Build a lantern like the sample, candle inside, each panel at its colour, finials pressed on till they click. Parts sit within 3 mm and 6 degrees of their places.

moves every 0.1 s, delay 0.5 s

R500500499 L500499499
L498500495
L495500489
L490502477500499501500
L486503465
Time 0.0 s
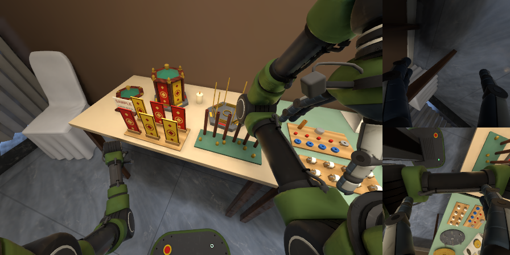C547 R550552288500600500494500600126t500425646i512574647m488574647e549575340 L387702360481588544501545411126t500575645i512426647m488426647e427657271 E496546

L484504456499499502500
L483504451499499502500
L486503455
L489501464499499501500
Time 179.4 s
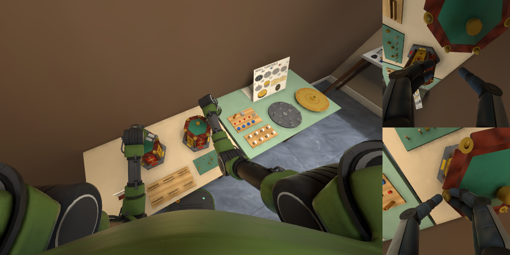C561 R530704378494600500402494479003t500490644i512510646m488510645e538648291 L435685343526591533421500561046t500532646i512469646m488469647e440659231 E497560

R500510499t500520488i500483491m500483491
R500512499t500516491i500486493m500486493
R499513498t500511494i500490495m500490495
R498514498t500506497i500494497m500494497
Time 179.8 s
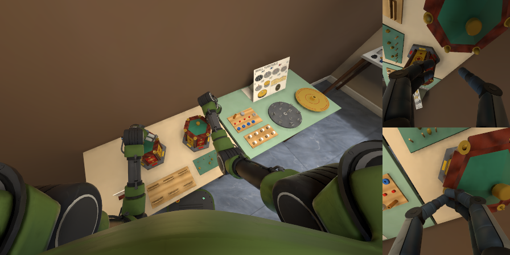C561 R531703378494600499402494479000t500494643i512506645m488505645e538648291 L435685343526591533421500561046t500532646i512469646m488469647e440659231 E497560

Rt500503500i500497499m500497499
Rt500499502i500501501m500500501
Rt500498502i500503502m500503501
hold
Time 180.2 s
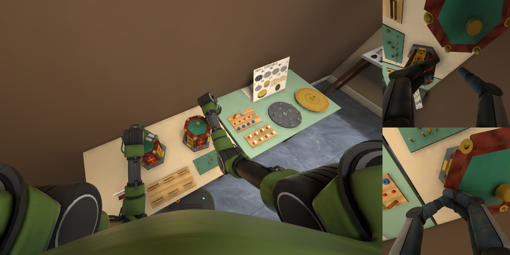C561 R531705379495600499402495479000t500499641i512502644m488502644e538648292 L435685343526591533421500561046t500532646i512469646m488469647e439659231 E497560

hold
R498502498t500499501i500505503m500504502
R498490497t500492502i500512504m500511503
R498473493t500485503i500519504m500518504
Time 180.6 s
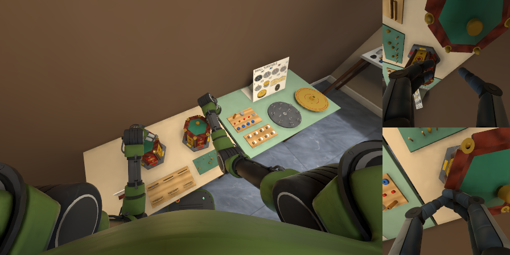C560 R531705380495600499402494479000t500495643i512501643m488501643e538648293 L435685343526591533421500561046t500532646i512469646m488469647e439659232 E497560

R498457486t500483502i500518503m500518503
R501458468500501500500t500489501i500514501m500514501
R503471450500502500500i500507500m500507500
R504493438500503500500
R504510435500503501500i500501500
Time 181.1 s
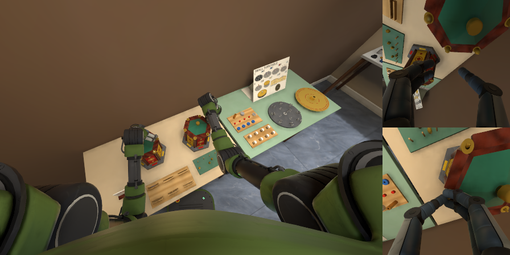C561 R530703378494600498402494479004t500488644i512509645m488509645e538648291 L435685343526591533421500561046t500532646i512469646m488469647e439659231 E497560

R503526439499503501500
R502536443499503501500
R501543448499503500500
R501547450499503500500
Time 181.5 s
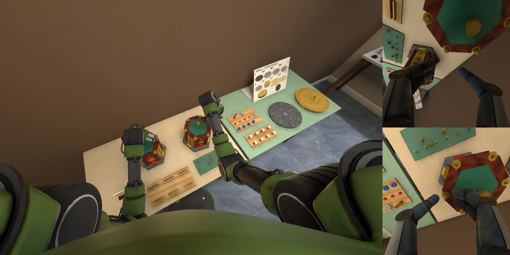C561 R531692365494600500402494481027t500477645i512522646m488522646e540653281 L435684342526591533421500561046t500532646i512469646m488469647e440658231 E497560

R500549452499503500500
R500551453500503501500
R499552455
R499554458500502501500
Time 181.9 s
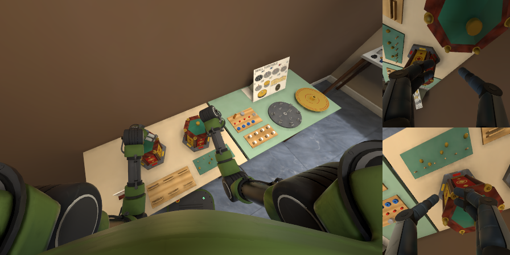C561 R531702346494600499401494484028t500477645i512522646m488522646e544658263 L435685343526591533421500561046t500532646i512469646m488469647e440659231 E497560

R499555463
R499554468
R499546477500501500500
R499536484
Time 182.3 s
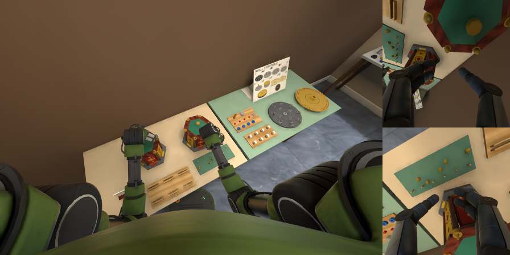C561 R531719331493600499401493488028t500477645i512522646m488522646e549659249 L435684343526591533421500561046t500532646i512469646m488469647e440659231 E497560

R500521492
hold
hold
hold
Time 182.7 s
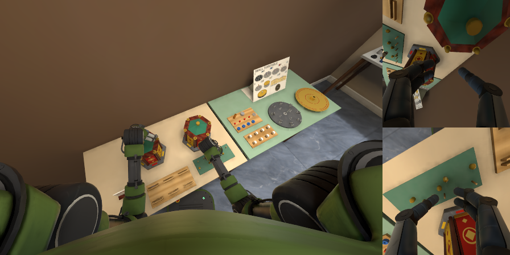C561 R530737320493600499401493489028t500477645i512522646m488522646e552659243 L435685343526591533421500561046t500532646i512469646m488469647e440659231 E497560

hold
R500505499
R500512499501500501500t500504500i500496500m500496500
R500520499t500505500
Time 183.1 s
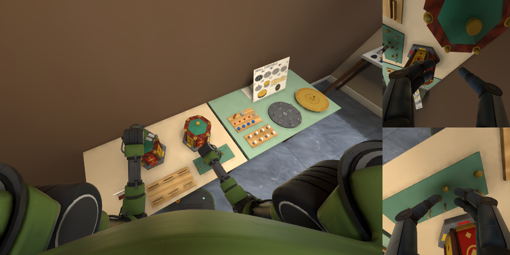C561 R530742319493600499401493489028t500477645i512522646m488522646e552659243 L435685343526591533421500561046t500532646i512469646m488469647e440659231 E497560

R501525498t500505500i500496500m500495500
R500524499t500505500i500495500m500495500
R500519499t500505500m500495500
R500511500t500505500i500495500m500495500
Rt500505500i500495500m500495500
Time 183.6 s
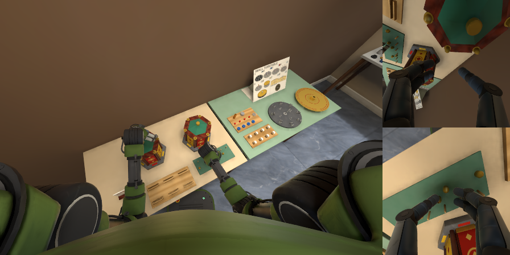C561 R530745319493600500401493489022t500480645i512520646m488519646e552659243 L435685343526591533421500561046t500532646i512469646m488469647e440659231 E497560

Rt500505500i500495500m500495500
Rt500500501i500501500m500495500
Rt500501500i500499500m500499500
Rt500505498i500496499m500498499
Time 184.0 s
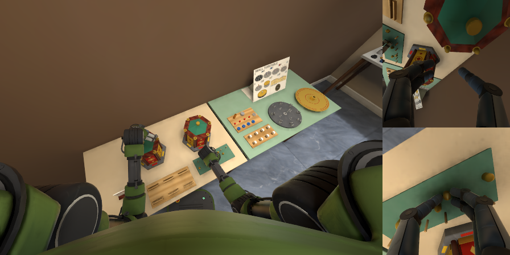C561 R530752319492600500401492489012t500486645i512515646m488514646e550659246 L435685343526591533421500561046t500532646i512469646m488469647e440659231 E497560

Rt500508496i500493497m500496497
R500500499t500509496i500492497m500494497
R499491498
R500479499
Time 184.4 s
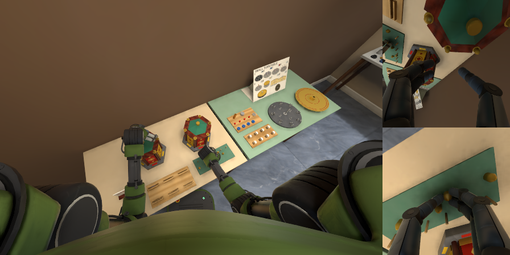C561 R530752319493600500401493489008t500487646i512514647m488511647e550659246 L435685343526591533421500561046t500532646i512469646m488469647e440659232 E497560

R500463500
R500450503
R499441509500498500500
R498435516500496500500
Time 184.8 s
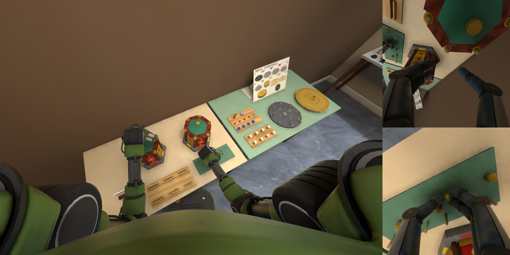C561 R530751319492600500401492489005t500489645i512512646m488510646e550659246 L435685343526591533421500561046t500532646i512469646m488469647e440659231 E497560

R497433523500494500500
R496433528500493500500
R495434531500492500500
R495436534500491499500
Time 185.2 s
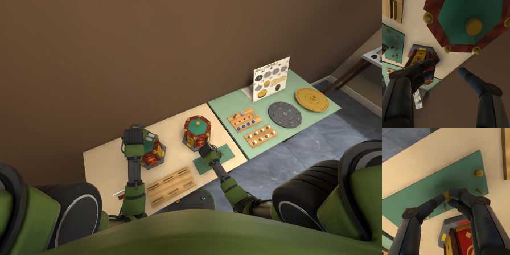C561 R530738320492600500401492489005t500489645i512512646m488510646e552659242 L435684343526591533421500561046t500532646i512469646m488469647e440659231 E497560

R494439539500489499500
R493447545500488500500
R492464553500487500500
R492484557500487500500
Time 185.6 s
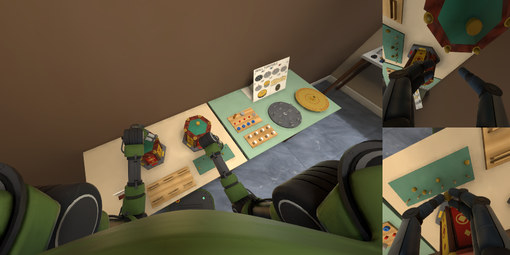C561 R529716328492600500402492482005t500489645i512512646m488510646e550659246 L435685343526591533421500561046t500532646i512469646m488469647e440659231 E497560

R494503547500489500500
R496514532500493500500
R498514514
R499508504501499500500
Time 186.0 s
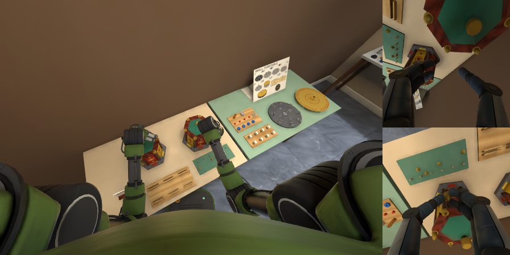C561 R527698343492600499405492469005t500489645i512512646m488510646e545659259 L435685343526591533421500561046t500532646i512469646m488469647e440659231 E497560

hold
hold
hold
hold
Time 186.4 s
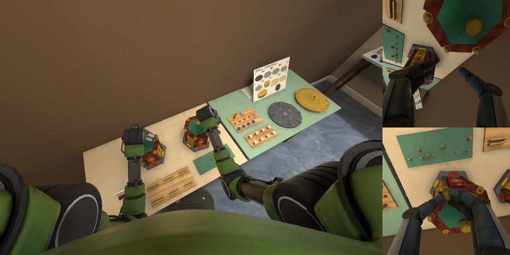C561 R525701355493600497409492460005t500489645i512512646m488510646e542657269 L435685343526591533421500561046t500532646i512469646m488469647e440658230 E497560

hold
R501501500501500501500
R501503499502500502500
R501505499
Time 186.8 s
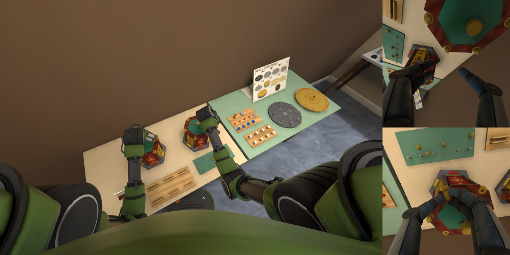C561 R525701356493600498409493460005t500489645i512512646m488510646e542657270 L435685343526591533421500561046t500532646i512469646m488469647e440659231 E497560

R501507499
R501508499
R501509499
R500509499
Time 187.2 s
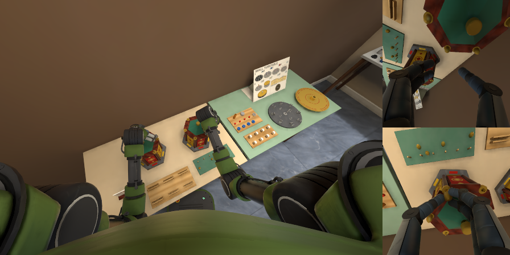C561 R525702356492600499409492459005t500489645i512512646m488510646e542657269 L435685343526591533421500561046t500532646i512469646m488469647e440659231 E497560

R500508499
R500505499
hold
Ri500492497
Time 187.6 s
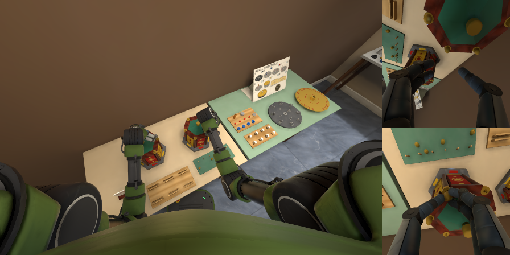C561 R525704356491600499409492459005t500489645i512512646m488510646e542657268 L435685343526591533421500561046t500532646i512469646m488469647e440659231 E497560

hold
hold
R500500499t500504499i500496499m500498500
R500501499t500501500i500500501m500499500
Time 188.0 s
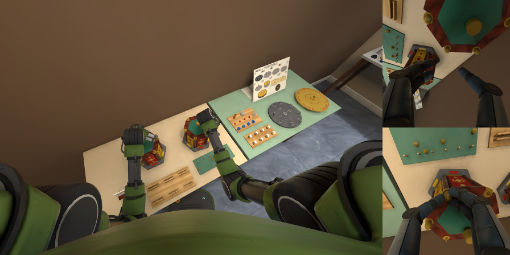C561 R525707356491600499409492459005t500489645i512512646m488510646e542657268 L435685343526591533421500561046t500532646i512469646m488469647e440659231 E497560

Rt500498500i500502500m500501500
R501500499t500497500i500503500m500503500
R501495499499499498500t500496500i500503500m500504500
R501489498499499496500t500499501i500499500m500496501
R500486499t500499500i500499499m500496500
R500487498i500499500m500495500
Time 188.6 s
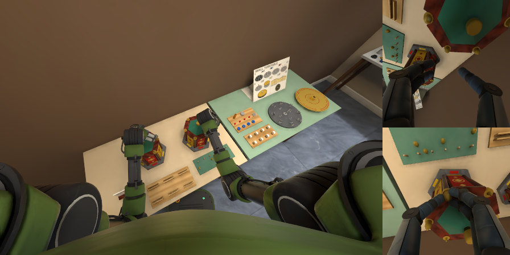C561 R525707356491600499409492459007t500488645i512513647m488511646e542657268 L435685343526591533421500561046t500532646i512469646m488469647e440659231 E497560

R500492499m500494500
R500497499t500506498i500496499m500496498
R500502499t500516493i500488495m500489494
R500507499t500503501i500495500m500498500
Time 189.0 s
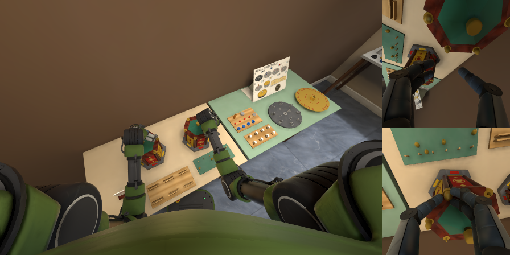C561 R526705356494600499409494459011t500485646i512515647m488512647e542657269 L435685343526591533421500561046t500532646i512469646m488469647e440659231 E497560

R500510499t500500502i500498501
R500512499t500498503i500500502
R501514499t500502502i500499502
R501515499t500499501i500499502
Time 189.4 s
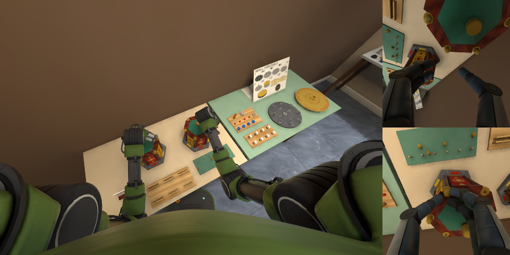C561 R526703356495600498409495459004t500488644i512513646m488505646e542657269 L435685343526591533421500561046t500532646i512469646m488469647e440659231 E497560

R502515500i500499502
hold
Ri500499502
hold
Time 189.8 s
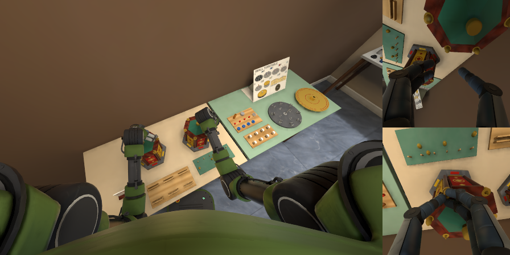C560 R525704357495600499409495459000t500491645i512507645m488502645e542657270 L435685343526591533421500561046t500532646i512469646m488469647e440659232 E497560

Rt500507497i500500501m500500501
hold
R502509500t500505498i500502501m500502501
R502499500t500497499i500507502m500510502
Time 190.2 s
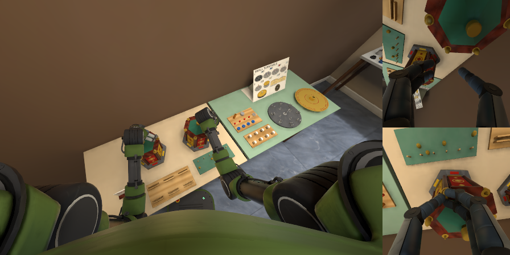C560 R525704357494600499409495459000t500490646i512505644m488500644e542657271 L435685344526591534421500561046t500532646i512469646m488469647e440659233 E497560

R503484497t500489500i500514502m500517502
R505466490t500486501i500515503m500517502
R508461475500498500500t500489501i500512502m500518502
R514474456500496500500i500506501m500510501
R517501445499494500500i500502500m500505500
R518527446499495501500m500501500
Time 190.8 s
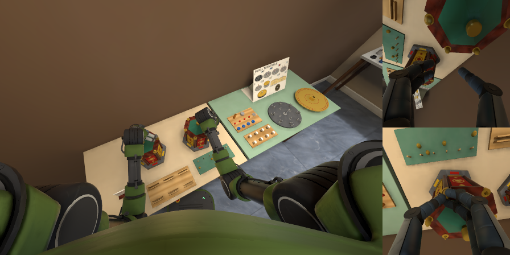C561 R525703356495600498409494459004t500488645i512511645m488506645e542657269 L435685343526591533421500561046t500532646i512469646m488469647e440659231 E497560

R515546455499495501500
R512558466
R509564473500497500500
R507567478500498500500
